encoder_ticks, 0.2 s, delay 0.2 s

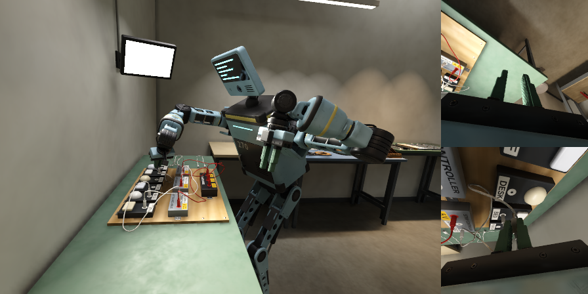R joints 126 10 -114 77 85 -104 148, 564 -164 104, 6 -63 -78, 100 10 0, 11. L joints 148 89 -95 127 -81 102 -139, 367 419 243, 20 1 -98, -3 100 0, 27. Torso joints 412. Base. Camera 849 909 443, -51 -83 -21, -86 51 5
3481,2160,754,2925,3011,859,3732,11,3729,3060,971,3497,1130,3210,464,27,412,0,0,2048

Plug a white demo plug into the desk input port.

3442,2135,741,2895,2983,875,3737,0,3729,3061,971,3497,1131,3209,463,27,413,0,0,2048
